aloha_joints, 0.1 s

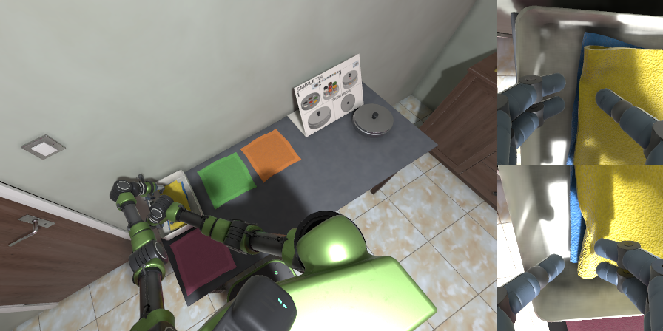R joints -39 36 60 27 -66 124, 580 221 854, 12 -1 -99, -5 -100 0, 27, tips 0 -23 145, 12 21 147, -12 22 147. L joints 6 45 45 41 -88 77, 749 212 855, 18 -1 -98, -5 -100 0, 26, tips 0 22 145, 12 -21 146, -12 -21 147. Torso joints 614. Base. Camera 72 -84 1980, 44 -15 -89, -50 -86 -10
[0.099, 0.780, 0.787, 0.716, -1.529, 1.336, 0.21, 0.000, 0.022, 0.145, 0.012, -0.021, 0.146, -0.012, -0.021, 0.147, -0.673, 0.630, 1.056, 0.477, -1.153, 2.168, 0.21, 0.000, -0.023, 0.145, 0.012, 0.021, 0.147, -0.012, 0.022, 0.147, 0.614, 0.000, 0.000, 0.000]

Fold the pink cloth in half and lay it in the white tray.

[0.096, 0.757, 0.898, 0.715, -1.596, 1.396, 0.21, 0.000, 0.023, 0.145, 0.012, -0.022, 0.146, -0.012, -0.021, 0.147, -0.675, 0.624, 1.135, 0.463, -1.219, 2.206, 0.21, 0.000, -0.022, 0.145, 0.012, 0.021, 0.147, -0.012, 0.022, 0.147, 0.614, 0.000, 0.000, 0.000]
